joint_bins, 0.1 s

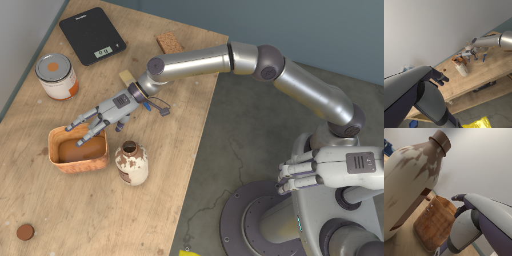R joints 0 52 52 50 29 -82, 777 -157 963, 46 27 -84, 67 51 53, 98, tips 17 -12 136, 32 146 119, 6 59 136, -21 148 118. L joints -67 4 82 -39 91 53, 314 65 1296, 0 0 -100, -99 10 0, 106, tips 17 12 136, 28 -115 137, 5 -116 138, -18 -116 134. Camera 617 239 1901, -10 -41 -91, -99 3 10

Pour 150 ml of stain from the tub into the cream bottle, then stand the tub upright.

128 128 128 128 128 128 241 128 128 128 128 128 128 128 131 129 128 128 128 128 128 128 128 128 128 255 128 128 128 128 128 128 128 128 128 128 128 128
